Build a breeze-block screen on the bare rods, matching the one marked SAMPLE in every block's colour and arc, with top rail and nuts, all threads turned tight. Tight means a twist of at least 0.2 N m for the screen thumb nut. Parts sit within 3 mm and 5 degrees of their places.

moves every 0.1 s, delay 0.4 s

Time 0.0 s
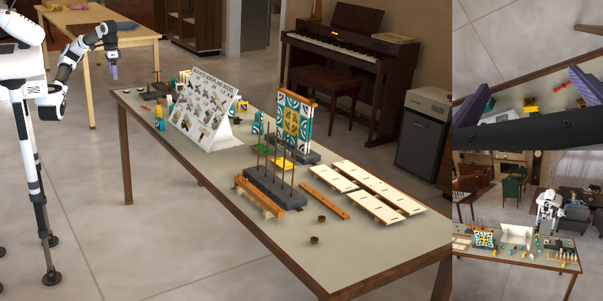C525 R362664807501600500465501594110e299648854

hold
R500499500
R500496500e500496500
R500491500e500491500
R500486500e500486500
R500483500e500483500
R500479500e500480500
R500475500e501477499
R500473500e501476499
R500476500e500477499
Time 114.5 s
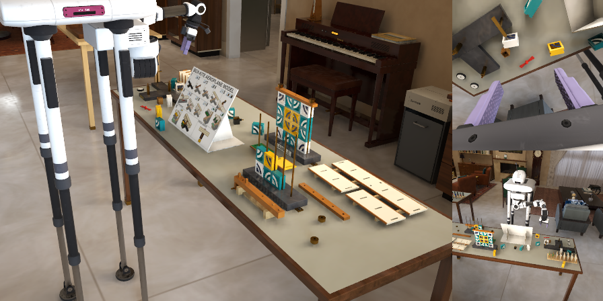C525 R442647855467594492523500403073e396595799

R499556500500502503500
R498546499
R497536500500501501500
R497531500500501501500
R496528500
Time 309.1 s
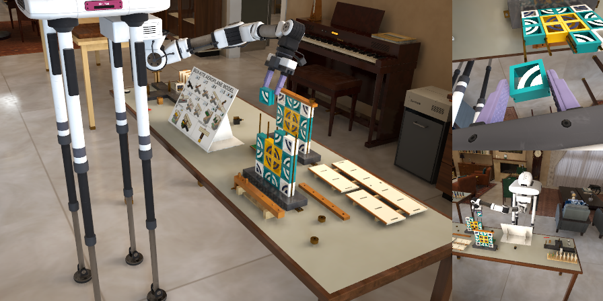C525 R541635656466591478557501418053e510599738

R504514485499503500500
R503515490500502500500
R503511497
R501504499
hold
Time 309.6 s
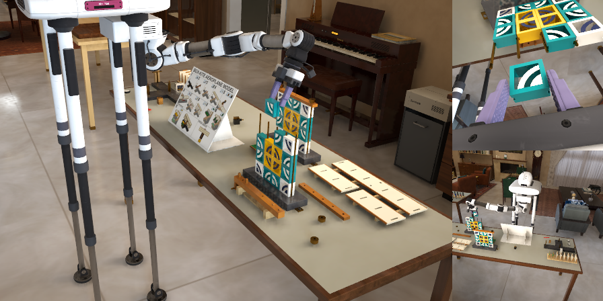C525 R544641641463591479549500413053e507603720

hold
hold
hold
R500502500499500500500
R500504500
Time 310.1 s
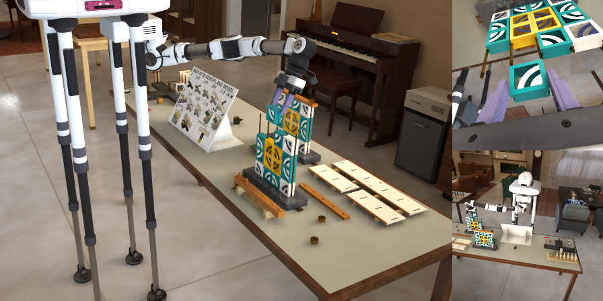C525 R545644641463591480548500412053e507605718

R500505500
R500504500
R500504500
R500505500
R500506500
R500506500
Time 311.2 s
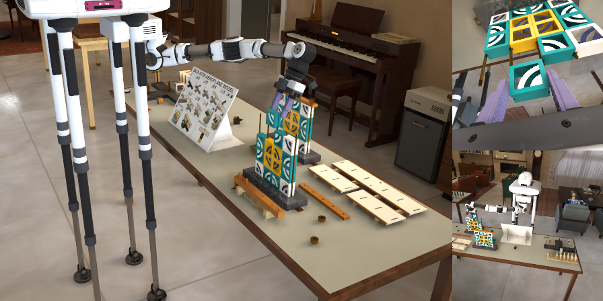C525 R545649640463591479548499412053e508607720

R499508500
R499511500
R500516500
R500519499
R500519499499500500500
R500515499
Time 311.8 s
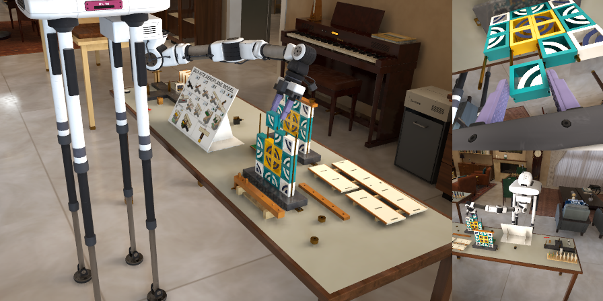C525 R545651641463590479548500412053e508608720

R500509500
hold
hold
R500500499
hold
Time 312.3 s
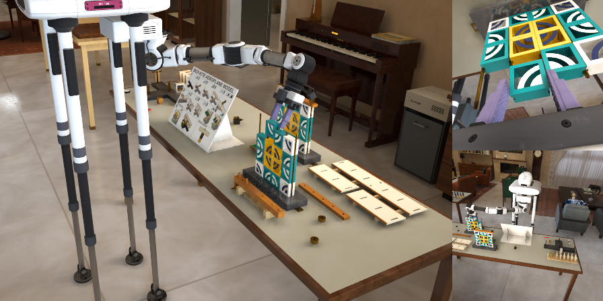C525 R545659640463590479548499412053e509612722

R500500499500499500517
hold
hold
hold
hold
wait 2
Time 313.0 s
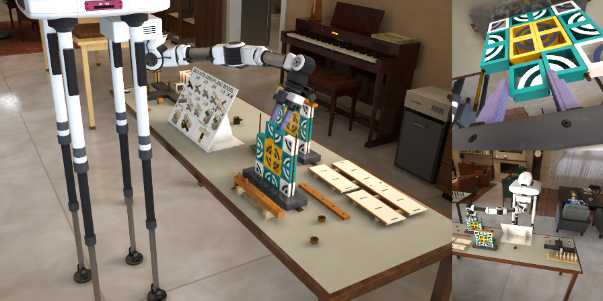C525 R545659640463590479549499413054e509612722

hold
R505494509500500500503
R509489518501499500500
R506486528501497499500
R498487533502496499500
R491487540502495499500
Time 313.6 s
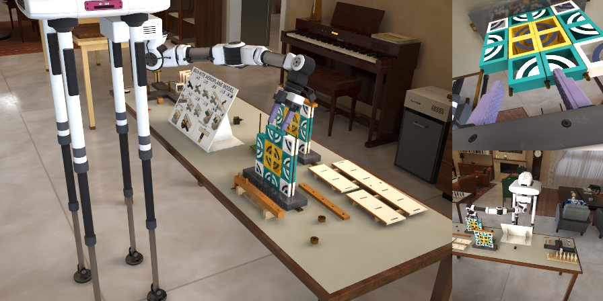C525 R545659641463590479549499413070e509612722

R487488543503494500500
R482488551503492500500e498482565
R478486557503491500500e492480570
R475485562504491500500e486481571
R474485562504491500500
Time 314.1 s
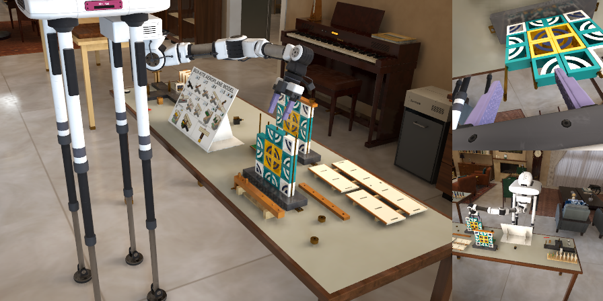C525 R545652656466591478554500416073e512607744

R475485562504491500500
R475485562503491500500
R475485562503491500500
R474486562503491500500
R474487563503491500500e458491553
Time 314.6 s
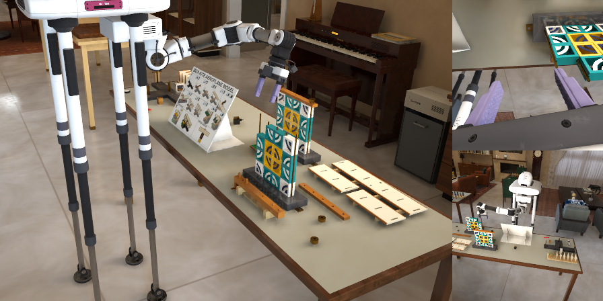C525 R533645685471593478567504425073e505597779

R474489563503490500500e454494551
R475492563503490500500e450497548
R475494564503490500500e446497544
R474496564503491500500e443502541
R474498564502491500500
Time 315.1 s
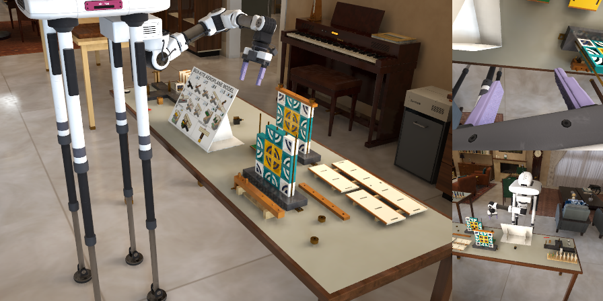C525 R521638716476595478578505437073e484591807

R474500564502491500500
R475500564502490499500
R474499564502490499500
R474499564502490500500e437514518
R474500565502490500500
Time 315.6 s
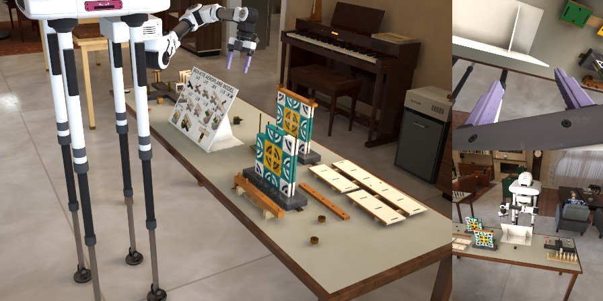C525 R506636751482596478588506454073e455592827

R475501565502490500500
R475500565502490499500e438496497
R474499564501490499500e442495493
R474499564501490499500e445489488
R474502564501491499500e454493487
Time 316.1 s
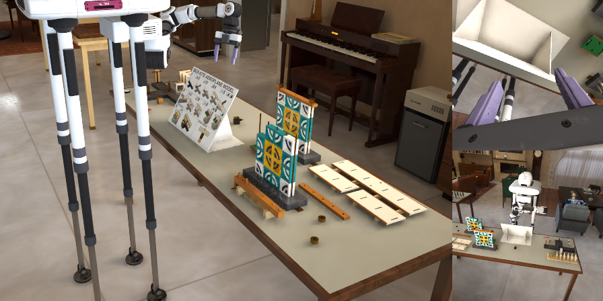C525 R493636783487597478595506471073e423599835

R475505564502490499500e461500489
R474509563502490499500e468506491
R475515562501490499500e472499489
R475520561501490500500e478501491
R476526559501491499500e483510496
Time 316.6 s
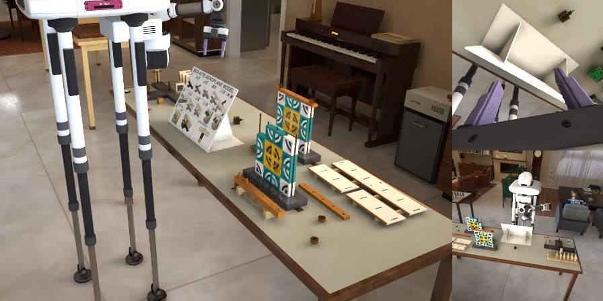C525 R482637812492597478599505485073e397596830

R477530557501491499500e487519500
R478534556501491499500
R478535555501491499500
R479535555501492499500
R479535555501492499500
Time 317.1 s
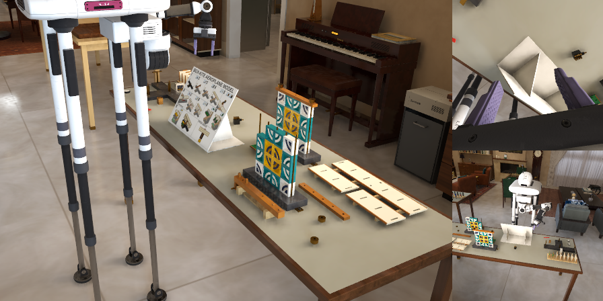C525 R469646842498598478600503502073e386600827

R479535555501491499500
R479535555501491499500
R479535555500491499500
R480535554500492499500
R482532550501492499500
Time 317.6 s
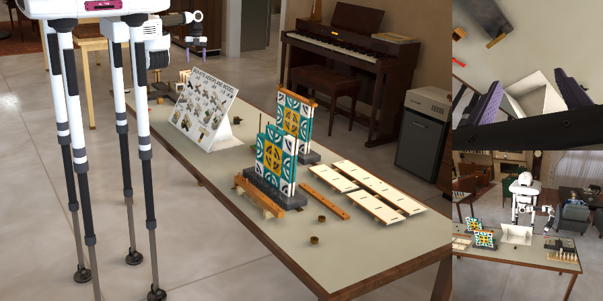C525 R457665873503598479598501519073e385610829

R484529545501493499500
R489521533501494499500
R493514522
R497509513501498500500
R498506509
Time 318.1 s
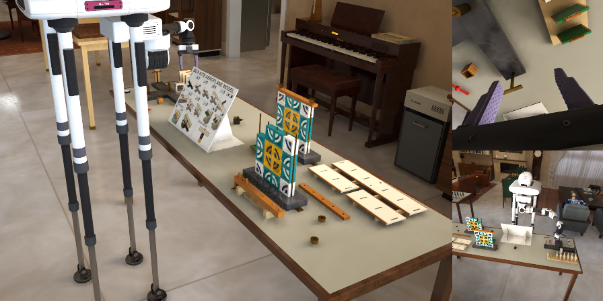C525 R447680896507597479595500532073e395620834

R500504505
R500501502
hold
hold
hold
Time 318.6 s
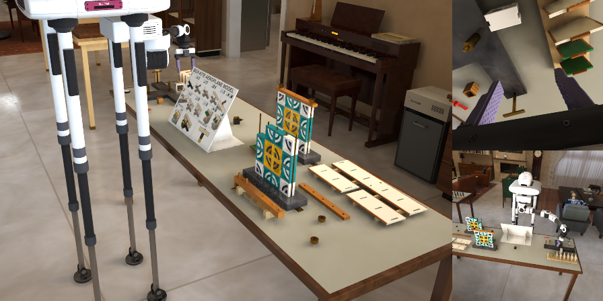C525 R444686906509597479593499537073e402623836

hold
R501500501
hold
hold
hold
B500503500
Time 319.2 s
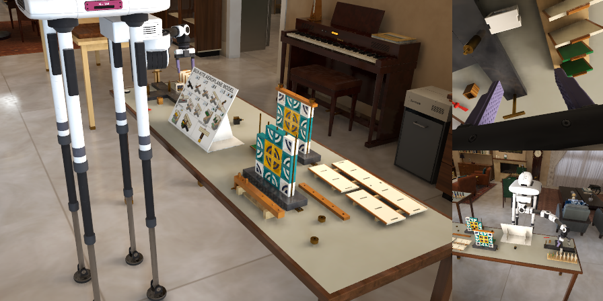C525 R444686906509597480593499537073e402623836

B500509500
B500519500
B500528500
B500534500
B500537500
B500536500
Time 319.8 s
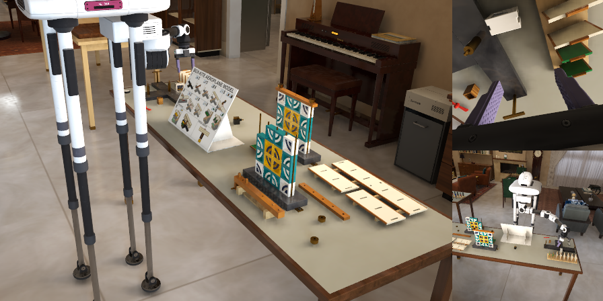C525 R443686909509598480593499537073e400623839

B500533500
B500526500
B500517500
hold
hold
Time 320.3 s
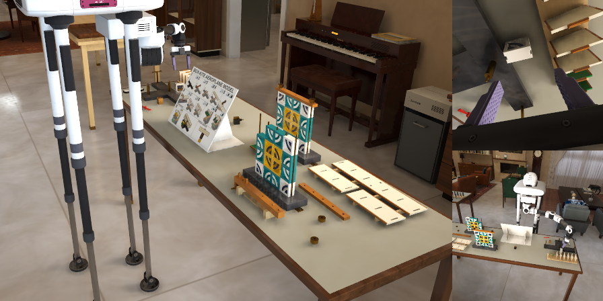C525 R434686924509597479593499537073e392623854

hold
hold
hold
hold
hold
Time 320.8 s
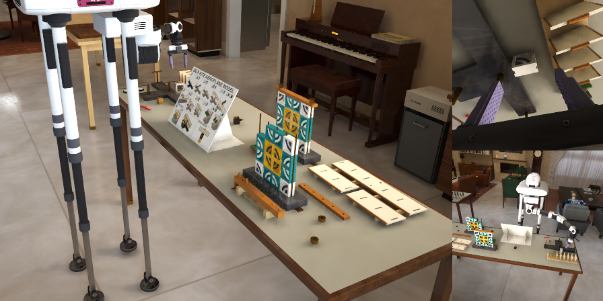C525 R432686928509597479593499537073e390623858

R496510504
R493520507
R493528505
R496528500500499501500
R499525494
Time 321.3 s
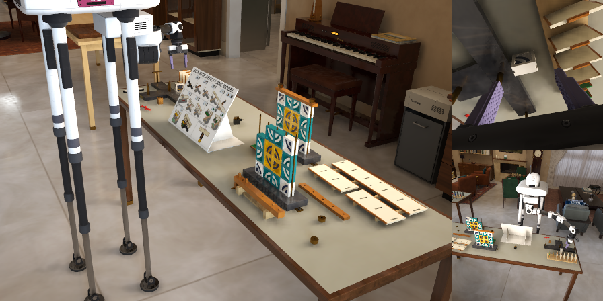C525 R431687928509598480593499537073e390623858

R502520492
R502512494
hold
hold
hold
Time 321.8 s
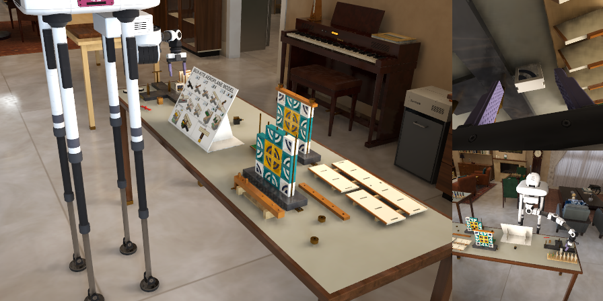C525 R430701927508598479593500538073e390630858

R501506496500500499495
R501513492
R501517490499500500500
R502515491
R503514492
R502513493
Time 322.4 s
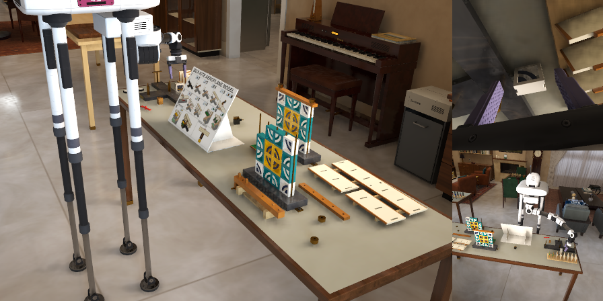C525 R431703926509597479593499538073e388631857

R501508496
hold
hold
hold
R500499500500500500460
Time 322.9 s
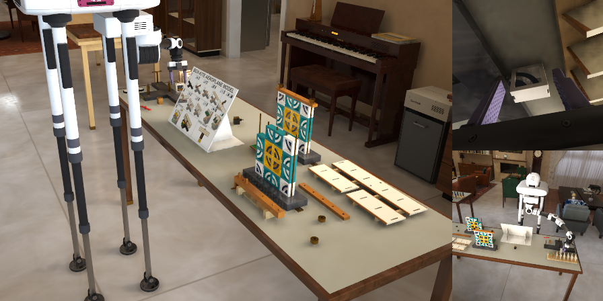C525 R431710922509597479593500538068e385634856

R500500500500500500460
R500500500500500500460
hold
R500500500500500500460
R500500500500500500460
R500500500500500500490
R500500500500500500490
R500500500500500500490
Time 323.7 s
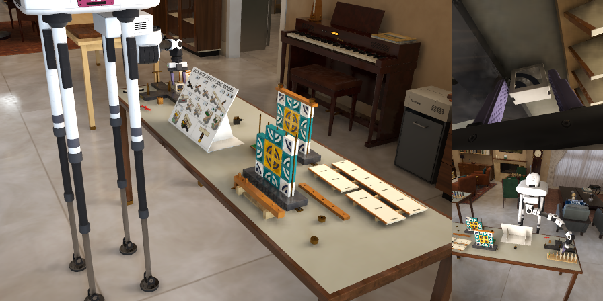C525 R432710922509597479593500538054e385634856

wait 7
R500500499
hold
hold
hold
R500488498500501500500
R501477494
R503468489501503500500
R505467483500504500500
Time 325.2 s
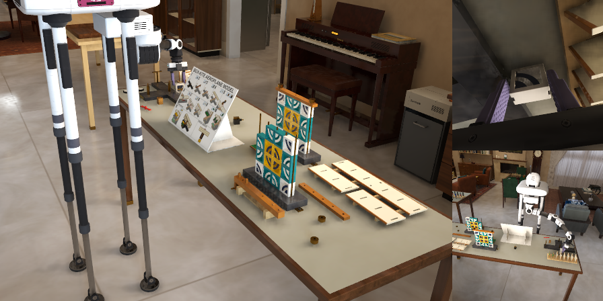C525 R432710922509597479593500538053e385634856

R507466479500505500500
R508465475500505500500
R510459469500507500500
R512453463501508500500
R514449459501509500500
